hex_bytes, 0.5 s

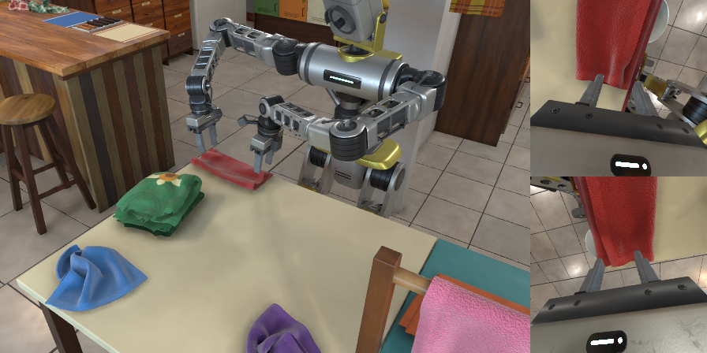R -186 767 1312, 11 99 -8, -54 -1 -84, 52. L -2 767 1197, -12 99 7, 54 0 84, 52. Base. Camera 1659, 0 56 83, 100 -1 0

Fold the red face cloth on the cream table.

98D8737007CD764B388605346285DB85A75086A865800800800
